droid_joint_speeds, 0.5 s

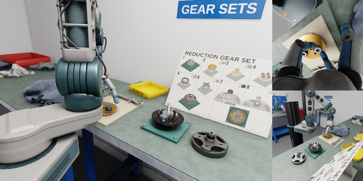R joints 43 -58 -6 139 0 47 27, 417 -50 65, 0 0 -100, 98 -20 0, 26, tips 0 -21 157, 99 0 155, 0 24 157, -99 0 155. Torso joints 578. Base. Camera -241 -349 371, 92 17 -36, 20 -98 4

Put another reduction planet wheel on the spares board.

[0.17, -0.22, 0.20, -0.05, 0.00, -0.15, 0.01, 0.93, 0.000, 0.000, 0.000, 0.005, 0.000, -0.002, 0.000, 0.000, 0.000, -0.005, 0.000, -0.003, -0.001, 0.000, 0.000, 0.000]
